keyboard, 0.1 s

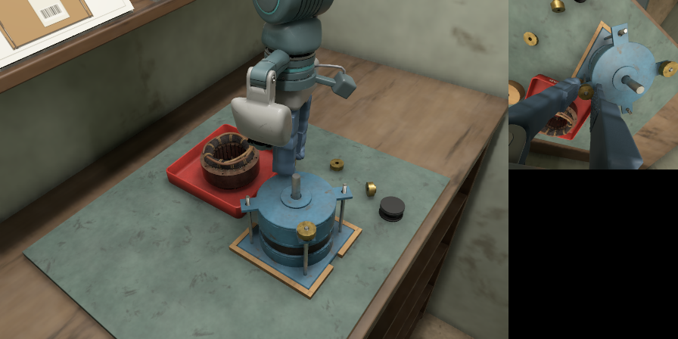R 20 424 484, -6 99 -12, -40 -13 -91, 23. Camera 545, -4 66 75, 100 6 0

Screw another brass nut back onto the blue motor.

> a1 w2 e12 x23
